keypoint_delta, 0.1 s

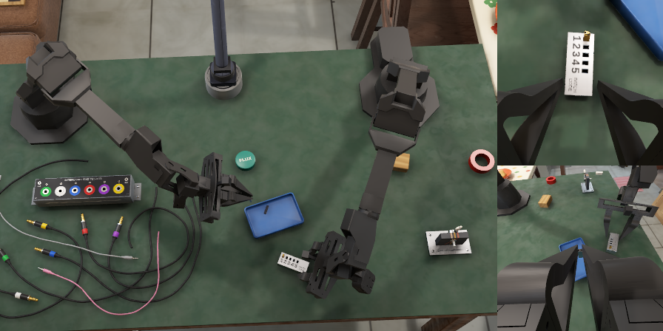R -29 1273 526, 80 60 -1, -2 1 -100, 5. L 106 1426 409, -43 88 18, 38 -1 93, 43. Camera 1441, -2 90 43, 100 2 0

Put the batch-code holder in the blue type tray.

R500500500500500495500500505 L500501500498500495503500506
